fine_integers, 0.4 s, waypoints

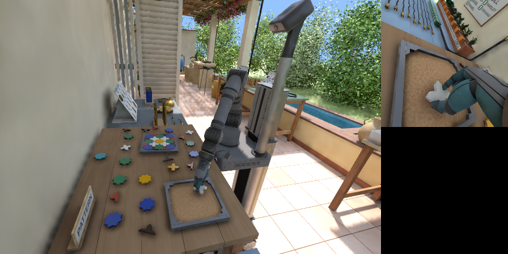R 350 356 41, 0 0 -100, 70 71 0, 14, tips 13 20 105, 13 58 105, 5 37 56. Base. Camera 548 849 561, -24 -87 -43, -97 24 7
35006,35612,4103,11866,29066,-35,1446,1289,2030,10459,1307,5811,10538,534,3663,5606,0,0,0

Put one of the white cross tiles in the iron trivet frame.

35044,35510,2445,12004,29008,-33,39,1293,2395,10423,1352,5392,10456,534,3745,5536,4,-10,-6
